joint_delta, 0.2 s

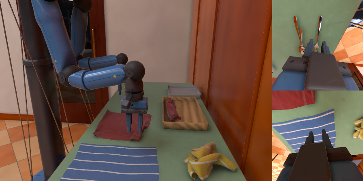R joints 21 11 94 0 -105 -111, 474 -370 109, 0 0 -100, 100 0 0, 30. L joints -7 -18 119 0 -100 -83, 321 187 73, 1 0 -100, -100 1 -1, 30. Torso joints 728. Base. Camera 568 -1043 468, -12 95 -29, 99 13 -1

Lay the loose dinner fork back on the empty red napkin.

L508501479503515497500 B500500500
